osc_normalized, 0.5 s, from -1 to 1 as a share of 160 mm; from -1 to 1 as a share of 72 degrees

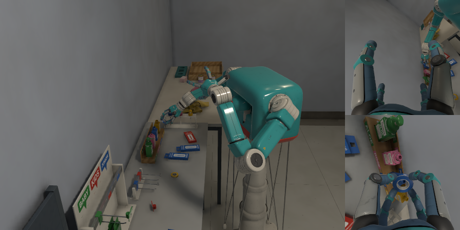R 449 -398 1024, 72 -19 -66, 12 -91 39, 38, tips 0 -25 123, 26 0 122, 0 26 123, -25 0 123. L 346 69 1419, 3 -100 -7, -97 -1 -23, 126, tips 0 73 123, 73 0 123, 0 -73 123, -73 0 123. Base. Camera 823 1457 1956, -20 -88 -43, -97 25 -5

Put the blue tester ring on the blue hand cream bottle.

[0.012, 0.004, -0.002, 0.000, 0.000, 0.000, 0.64, 0.000, 0.000, 0.000, 0.000, 0.000, 0.000, 0.000, 0.000, 0.000, 0.000, 0.000, 0.000, 0.007, 0.004, -0.001, 0.000, 0.000, 0.000, -1.00, 0.000, 0.000, 0.000, 0.000, 0.000, 0.000, 0.000, 0.000, 0.000, 0.000, 0.000, 0.000, 0.043, 0.000, 0.000]
